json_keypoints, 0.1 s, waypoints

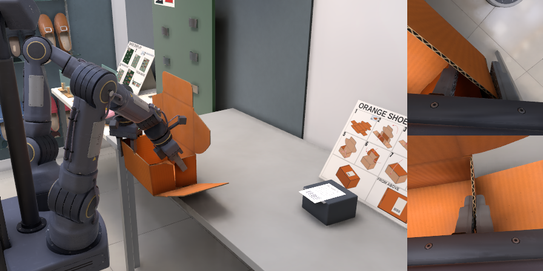R 448 -124 78, 49 -8 -87, -12 -99 2, 3. L 354 113 60, -1 -2 -100, -59 81 -1, 41. Base. Camera -226 -1323 738, 50 78 -37, 84 -54 -1
{"right": {"points": [389.6, -115.1, 182.1, 449.7, -113.2, 77.6, 447.0, -135.6, 78.1]}, "left": {"points": [354.7, 114.8, 179.9, 335.6, 137.5, 59.7, 371.7, 88.3, 60.2]}, "base": [0.0, 0.0, 0.000]}

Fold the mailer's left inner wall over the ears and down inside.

{"right": {"points": [391.4, -112.4, 176.8, 449.6, -114.6, 71.3, 447.3, -134.4, 72.4]}, "left": {"points": [350.3, 119.0, 178.0, 341.0, 129.4, 57.9, 358.3, 106.1, 58.1]}, "base": [-0.1, 0.2, 0.000]}
